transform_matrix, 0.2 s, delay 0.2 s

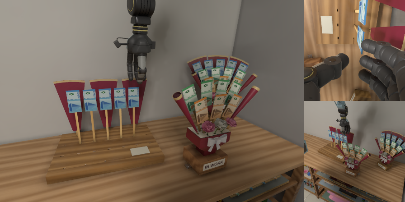R 839 -68 349, 11 -2 -99, 97 -21 12, 18, tips 0 -22 176, 30 20 178, 0 19 178, -30 20 178. Base. Camera 188 232 490, 82 -47 -33, -49 -87 3
matrix: 0.207 0.972 0.114 0.839 0.978 -0.206 -0.019 -0.068 0.005 0.115 -0.993 0.349; gripper: 0.018; thumb: 0.000 -0.022 0.176; index: 0.030 0.020 0.178; middle: 0.000 0.019 0.178; ring: -0.030 0.020 0.178
base: 0.000 0.000 0.000

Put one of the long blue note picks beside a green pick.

matrix: 0.207 0.973 0.102 0.861 0.978 -0.207 -0.014 -0.055 0.007 0.103 -0.995 0.332; thumb: 0.000 -0.021 0.176; index: 0.030 0.020 0.179; ring: -0.030 0.019 0.178
